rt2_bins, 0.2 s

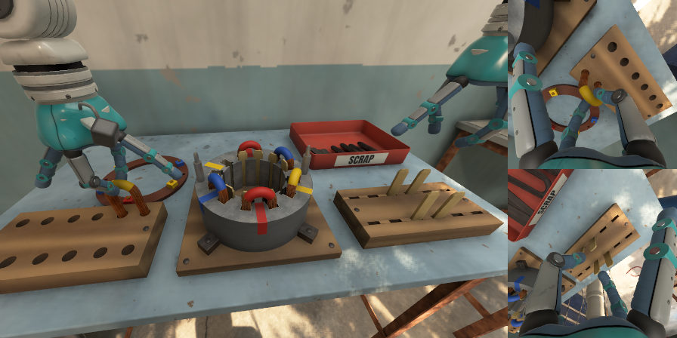R 436 -310 1003, 1 -1 -100, -99 -13 0, 30, tips 0 -22 123, 96 0 109, 0 21 123, -94 0 110. L 382 210 946, -1 0 -100, -99 -12 1, 10, tips 0 11 124, 91 0 113, 0 -12 123, -94 0 110. Base. Head 0 36. Camera 164 0 1128, 81 0 -58, 0 -100 0

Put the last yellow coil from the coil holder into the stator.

0 128 128 128 128 128 128 195 128 128 128 128 128 128 128 128 128 128 128 128 128 128 129 128 128 128 222 128 130 128 127 128 130 128 125 128 128 128 128 128 128 128 128 128
